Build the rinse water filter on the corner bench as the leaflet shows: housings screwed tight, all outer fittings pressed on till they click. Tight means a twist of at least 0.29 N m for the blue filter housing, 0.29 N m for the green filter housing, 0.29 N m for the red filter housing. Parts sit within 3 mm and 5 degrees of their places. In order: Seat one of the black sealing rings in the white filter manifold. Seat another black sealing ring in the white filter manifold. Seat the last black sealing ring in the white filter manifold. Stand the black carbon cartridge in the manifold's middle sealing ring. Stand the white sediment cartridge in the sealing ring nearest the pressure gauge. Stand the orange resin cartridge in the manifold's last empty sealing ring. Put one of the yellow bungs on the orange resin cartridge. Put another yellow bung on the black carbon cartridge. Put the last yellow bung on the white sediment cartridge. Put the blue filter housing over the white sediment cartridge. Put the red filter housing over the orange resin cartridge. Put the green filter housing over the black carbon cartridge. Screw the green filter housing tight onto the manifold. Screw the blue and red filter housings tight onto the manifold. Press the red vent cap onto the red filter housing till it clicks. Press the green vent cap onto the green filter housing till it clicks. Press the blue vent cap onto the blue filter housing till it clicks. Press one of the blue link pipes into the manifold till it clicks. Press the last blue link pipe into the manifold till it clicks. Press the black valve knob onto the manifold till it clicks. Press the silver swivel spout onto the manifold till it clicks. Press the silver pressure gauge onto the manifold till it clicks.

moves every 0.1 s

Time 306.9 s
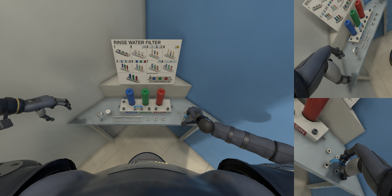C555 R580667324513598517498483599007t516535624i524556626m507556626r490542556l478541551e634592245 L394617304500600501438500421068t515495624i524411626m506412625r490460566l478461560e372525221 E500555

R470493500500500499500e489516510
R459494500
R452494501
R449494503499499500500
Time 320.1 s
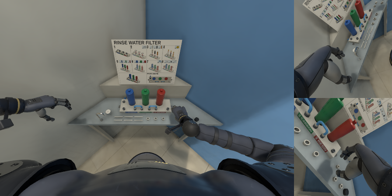C555 R557658319522594526471481594042t515518625i524575626m507576625r490540566l479539559e625603253 L394618304500600501438500421068t515495624i524411626m506412625r490460566l478461560e373525221 E500555

R553509490501491495500
R554511497501491495500
R553513503501491495500e521459488
R552515508501491495500e514467493
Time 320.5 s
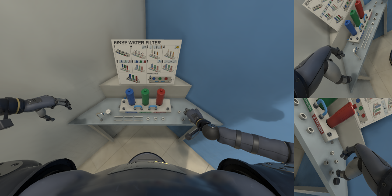C555 R581663319525592531456482588042t515518625i524575626m507576625r490540566l479539559e638584245 L394617304500600501438500421068t515495624i524411626m506412625r490460566l478461560e372525221 E500555

R551516511502491495500
R548518511501491495500
R542519509501492495500
R527519506
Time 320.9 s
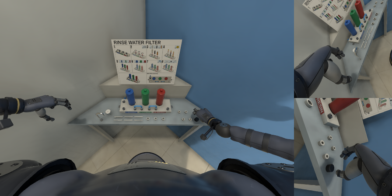C555 R600671323528589536445484582042t515518625i524575626m507576625r490540566l479539559e640577242 L394617304500600501438500421068t515495624i524411626m506412625r490460566l478461560e372525221 E500555

R512519502 L500500500
R502512501500500500500
hold
hold
L500500499
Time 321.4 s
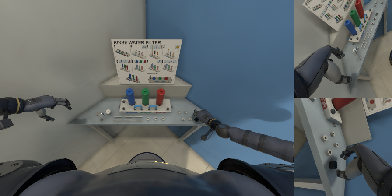C555 R602675324527589536444484582042t515518625i524575626m507576625r490540566l479539559e639580242 L394617304500600501438500421068t515495624i524411626m506412625r490460566l478461560e373525221 E500555

R500501500
R499508500
R499516500
R499518500
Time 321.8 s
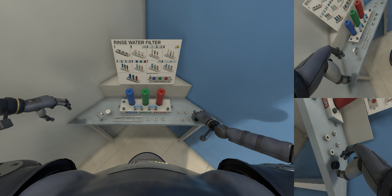C555 R601679324527589536445484582042t515518625i524575626m507576625r490540566l479539559e638583242 L394617304500600501438500421068t515495624i524411626m506412625r490460566l478461560e373525221 E500555

R500515500
R500508500
R500502500
hold
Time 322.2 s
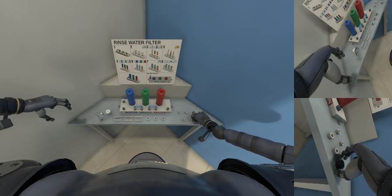C555 R601683324527589536445484582042t515518625i524575626m507576625r490540566l479539559e637587242 L394617304500600501438500421068t515495624i524411626m506412625r490460566l478461560e373525221 E500555

Rt500506500i500495500m500496500
Rt500507500i500494500m500495500
Rt500507500i500494500m500495500
R500500500t500505500i500494500m500495500
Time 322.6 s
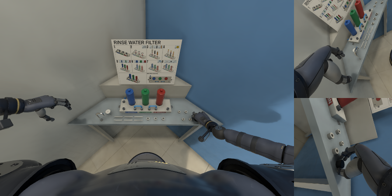C555 R601683324527589536445484582030t515525625i524569626m507570625r490540566l479539559e637587242 L394617304500600501438500421068t515495624i524411626m506412625r490460566l478461560e373525221 E500555

Rt500505500i500494500m500495500
Rt500505500i500494500m500495500
Rt500502500i500498500m499500500
Rt501508498i499496499m500498499r500500499
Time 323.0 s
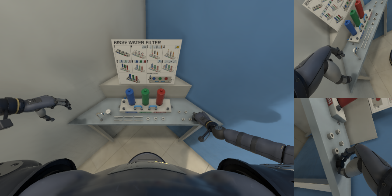C555 R601683324527589536445484582026t515526625i524566626m506568626r490540566l479539559e637587242 L394617304500600501438500421068t515495624i524411626m506412625r490460566l478461560e373525221 E500555

Rt502515496i499494498m500495498r500500497l500500497
Rt502518494i499491497m500492497l501500497
R500499500r500500497
R500495500t501517495i498489497m499490497r500500497l501501498
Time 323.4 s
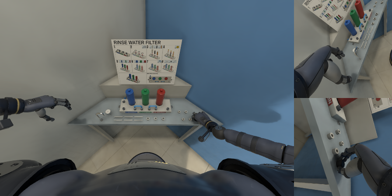C555 R601683324527589536445484582022t515529624i525565626m506567625r490540562l479539556e637587242 L394617304500600501438500421068t515495624i524411626m506412625r490460566l478461560e373525221 E500555

R500491500l501501498
R500489500t502517495m500491497r500500497l500500498
R500489500r500500497l500500498
R500493500
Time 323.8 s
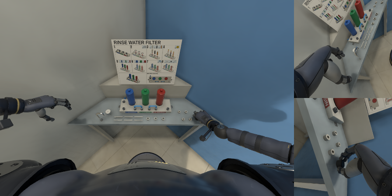C555 R601678324528589536445484582022t515529624i524565626m506566625r490540559l479540553e638583242 L394617304500600501438500421068t515495624i524411626m506412625r490460566l478461560e373525221 E500555

Rr500501498l500501498
hold
hold
R494493501r499501499l500501499
R485484503500499500500
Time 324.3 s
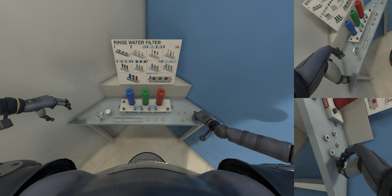C555 R600677324527589536445484582022t515529624i524565626m506566625r490541557l479541552e638582242 L394617304500600501438500421068t515495624i524411626m506412625r490460566l478461560e372525221 E500555

R474477507501498500500
R464473509501497500500r500501499
R457470510500497500500e498500515
R456469511500497500500e496503518
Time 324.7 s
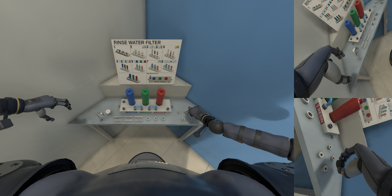C555 R585666327526589538442484579022t515529624i524565626m506566625r490542556l478542551e638581247 L394617304500600501438500421068t515495624i524411626m506412625r490460566l478461560e373525221 E500555

R456469512500497500500e494507518
R456469511500497500500e492510520
R455469511501497501500
R455469511501497501500
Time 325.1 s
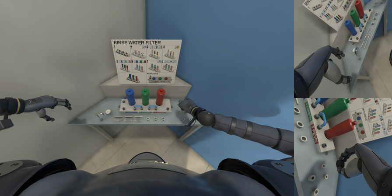C555 R566652332524589539438483577022t515529624i524565626m506566625r490542556l478542551e635586256 L394618304500600501438500421068t515495624i524411626m506412625r490460566l478461560e372525221 E500555

R455470511500497500500
R454472511500496500500
R452474512501496500500e475515535
R452475513501497500500
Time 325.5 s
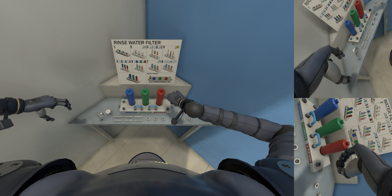C555 R548641337522589541434483573022t515529624i524565626m506566625r490542556l478542551e625593269 L394618304500600501438500421068t515495624i524411626m506412625r490460566l478461560e373525221 E500555

R451477512500497500500
R450480512500497500500
R449482513501496501500
R449485513501496501500e458506534
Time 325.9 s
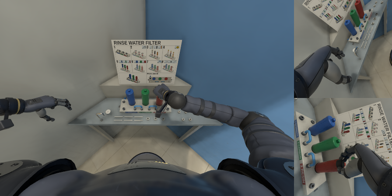C555 R523631343519589542430482569022t515529624i524565626m506566625r490542556l478542551e609599285 L394618304500600501438500421068t515495624i524411626m506412625r490460566l478461560e373525221 E500555

R448487513501497500500
R448490513501497500500
R447493513501496501500
R447496513501496501500e453499520
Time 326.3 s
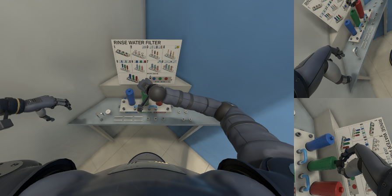C555 R500626349517588544427481566022t515529624i524565626m506566625r490542556l478542551e588601298 L394618304500600501438500421068t515495624i524411626m506412625r490460566l478461560e373525221 E500555

R447498513501496500500
R447499513501496500500
R447499513501496501500
R447501513501496501500
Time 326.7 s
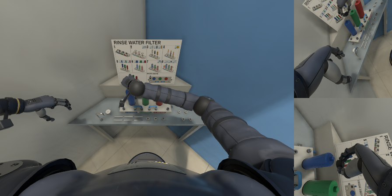C555 R479626354515588545424481562022t515529624i524565626m506566625r490542556l478542551e566599304 L394618304500600501438500421068t515495624i524411626m506412625r490460566l478461560e373525221 E500555

R448507513501496501500e455491505
R453515511501496501500e461483507
R470531508e476486505
R487547505e487502497
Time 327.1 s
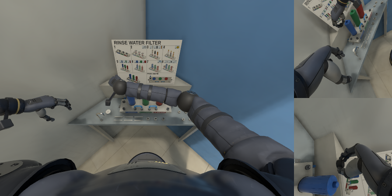C555 R456633359513587547420481557022t515529624i524565626m506566625r490542556l478542551e549594306 L394618304500600501438500421068t515495624i524411626m506412625r490460566l478461560e373525221 E500555

R498555503e492516489
R502556500e493521485
R502555499
R501550499
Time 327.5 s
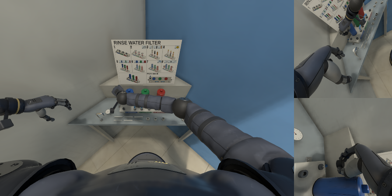C555 R455657360512587547421480557022t515529624i524565626m506566625r490542556l478542551e544601301 L394618304500600501438500421068t515495624i524411626m506412625r490460566l478461560e372525221 E500555

R501538500
R501525500
R502513500
hold
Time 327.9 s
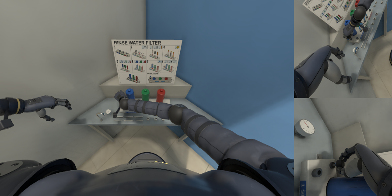C555 R456669360512587547420480557022t515529624i524565626m506566625r490542556l478542551e541606296 L394618304500600501438500421068t515495624i524411626m506412625r490460566l478461560e373525221 E500555

hold
hold
hold
hold
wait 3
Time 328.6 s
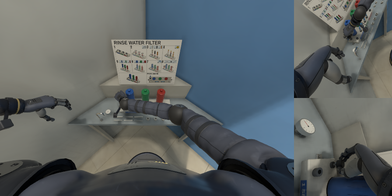C555 R456669360512587547420480557022t515529624i524565626m506566625r490542556l478542551e541606296 L394618304500600501438500421068t515495624i524411626m506412625r490460566l478461560e373525221 E500555

R500502500499500499500
R500504500
R499504500
R500505500
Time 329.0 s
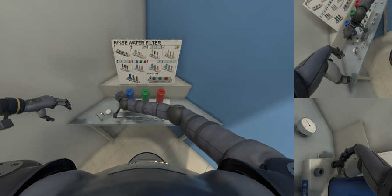C555 R455670360513588546420481557022t515529624i524565626m506566625r490542556l478542551e540606296 L394618304500600501438500421068t515495624i524411626m506412625r490460566l478461560e373525221 E500555

R500505499
R501505499
R501503500
hold
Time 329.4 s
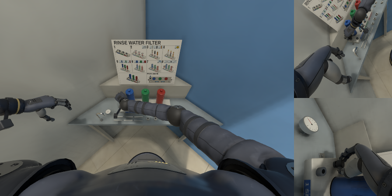C555 R456672360512588546420481557022t515529624i524565626m506566625r490542556l478542551e539606295 L394618304500600501438500421068t515495624i524411626m506412625r490460566l478461560e373525221 E500555

hold
R500503500t502521493i498488496m500490496r500501500
R500506500t504533487i497482493m499484493
R500508499t505537484i497479492m499481492
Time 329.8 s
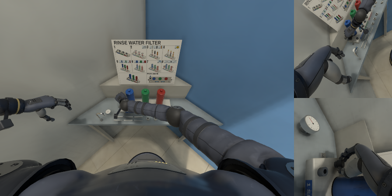C555 R455673360512588546420481557021t514529624i524564625m506566625r490543556l478542551e538607295 L394618304500600501438500421068t515495624i524411626m506412625r490460566l478461560e373525221 E500555

R501510500t505537483
R501513500t506538483
R502515501i496482493m500481492
R502515502499500499500
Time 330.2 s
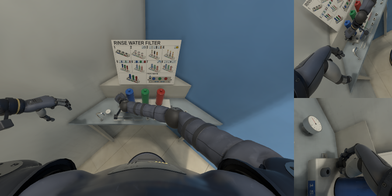C555 R454675361512587547420480557019t509530624i524561624m507567625r490543556l478542551e536607294 L394618304500600501438501421068t515495624i524411626m506412625r490460566l478461560e372526222 E500555

hold
hold
R503508503
R503503503
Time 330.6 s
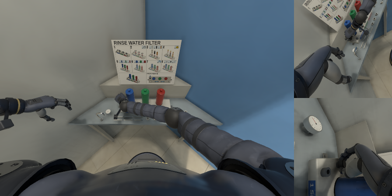C555 R455675360512587547420481557019t509530624i524561624m507567625r490543556l478542551e536607294 L394618304500600501438500421068t515495624i524411626m506412625r490460566l478461560e372525222 E500555

R503499503e505497505
R503496502t510537483i497484494
R502496502
R503496502 L501499500
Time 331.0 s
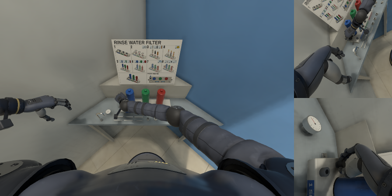C555 R455674359513588546420482557020t511530624i524562625m508567626r490543556l478542551e539607294 L394618304500600501438500421068t515495624i524411626m506412625r490460566l478461560e373525221 E500555

hold
R502497502
Rt506537483i497482493
hold
R502498502
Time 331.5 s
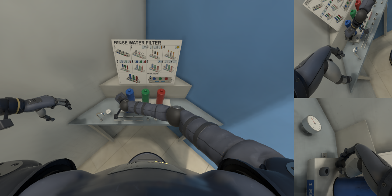C555 R456674360513588546420482557020t511530624i526562625m508567626r490543556l478542551e539607295 L394618304500600501438500421068t515495624i524411626m506412625r490460566l478461560e373525221 E500555

R502499502t504529489i496487495m498485494
Rt501510497i498496498m499495498
R502500502t500499500i500501500m500501500
Rt500498500i500502500m501502500
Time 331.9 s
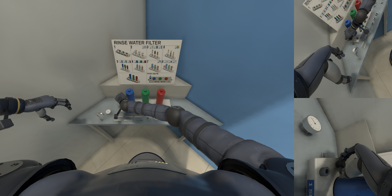C555 R455674360512588546420481557022t511529624i525563625m507569626r490543556l478542551e538607295 L394618304500600501438500421068t515495624i524411626m506412625r490460566l478461560e373525221 E500555

Rt500497500i500503500m501503500
R501499501t500496500i500504500m500504500
Rt502490500i500510500m499508499r500499502l500499501
R500500500t503493500i499511500m499504499r500498506l501498505
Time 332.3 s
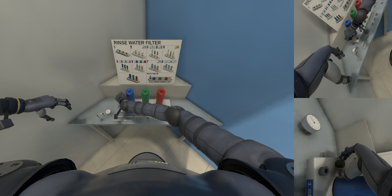C555 R456674360513588546420482557037t512521624i526571625m507575626r490542557l478541552e538607294 L394618304500600501438500421068t515495624i524411626m506412625r490460566l478461560e373525221 E500555

R500500500i498507500m499501499r500499504l500499504
Rt502499500i498501500l500499503
Rr500500502l500500502
hold
Rl500500502
Rr500500502
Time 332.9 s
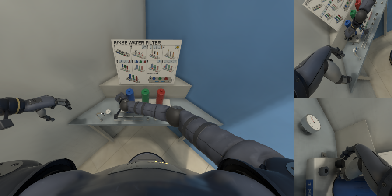C555 R456674360513588546420481557041t515519624i523575625m507575625r490541563l478540557e538607294 L394618304500600501438500421068t515495624i524411626m506412625r490460566l478461560e373525221 E500555

Rl500500502
R500498500r500500502 L501500500t500496500i500503500m500504500
R500490500l501500501 L505504502500497500500t500488500i500511500m500512500
R501479500r500499501 L510510506501494499500i500511500m500512500
R501465500r500499501l501499501 L516516510503490499500t500489500i500511500m500512500
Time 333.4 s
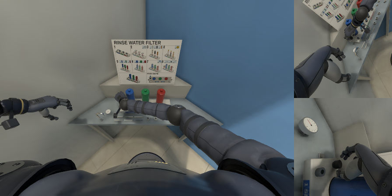C555 R455669360513588546420481557041t515519624i523574625m507575625r490541565l479540559e540606296 L396620305500600501442501418050t515486625i524420626m506422625r490460566l478461560e372526223 E500555

R502456501e516485517 L520519513504487499500t500490500i500512500m500511500
R501457501e512483516 L520518512503487499500t500491500i500506500m500505500
R501463500e508486512 L518516510503489499500t500497500i500506500m500504500
R500466500e506487510 L516514510503490499500i500502500m501500500
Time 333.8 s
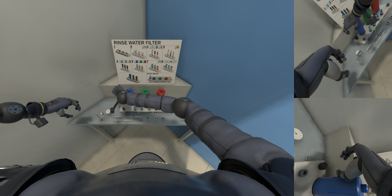C555 R456651360513588546420481557041t515519624i523574625m507575625r490540566l479539560e546599302 L404628310501600506458506409031t515476625i524430626m506430625r490460566l478461560e373521238 E500555

R500463500e505485511 L518516510503490499500t500493498i499506499m500505499r500500499l501500499
R500458500e505482512 L520519511504488499500t500498500i500502500m500501500r499500500l501500500
R501454500e506472516 L521521512504487499500t501489498i499505499m500505499r500499499l500500499
R504450499e508466518 L522522513504486499500t500502501i500498500m500499501r500500501l500500501e507521545
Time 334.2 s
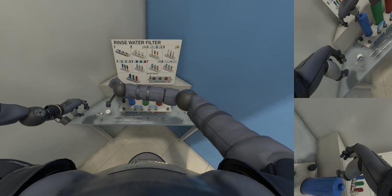C555 R456633360513588547420481557041t515519624i523574625m507575625r490540566l479539560e549590308 L413636316502599511475511404023t515472624i523435625m506434625r490460565l479461559e377521260 E500555

R512452496499500500500e515472514 L522523513504484499500
R529467489497501501500e531485509 L520521511504485499500
R544482484495503502500 L516519508504487499500m500499500
R553493482495503502500 L512517505
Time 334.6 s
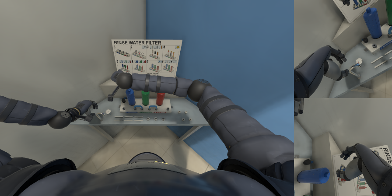C555 R468618355512589543421482559041t515519624i523574625m507575625r490540566l479539560e562583312 L421645321500599517497517401027t515474625i523433625m506433626r490460566l479461560e380534275 E500555

R554498481495503502500 L508514503501498500500
R554501480495503501500e552511487 L504508501
R553501481495502501500e551508484
R553501481495502502500e552501482
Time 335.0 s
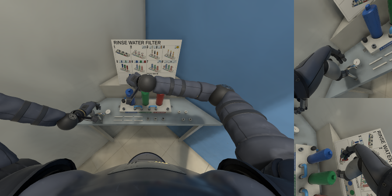C555 R491617347511592537424484563041t515519624i523574625m507575625r490540566l479539560e584586307 L423649322500598517499517402027t515474625i523433625m506432625r490460566l479461560e381539279 E500555

R554501481494503502500
R554501481494503501500
R554501481495503501500
R554501481495503502500
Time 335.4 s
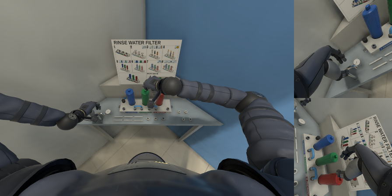C555 R514617338509595530427486567041t515519624i523574625m507575625r490540566l479539560e607585297 L423649322500598518499518402027t515474625i523433625m506432625r490460566l479461560e381539279 E500555

R554501481495503502500 L500500500
R553501481495502502500
R552501481495502501500e544475455
R553500481494502501500
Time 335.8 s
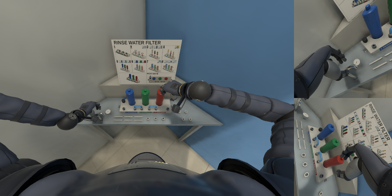C555 R537618330507597523430489570041t515519624i523574625m507575625r490540566l479539560e628577278 L423649322500598518499518402027t515474625i523433625m506432625r490460566l479461560e381539279 E500555

R553500481494502502500
R553500481495503502500
R553500481495503502500
R553500481495502502500
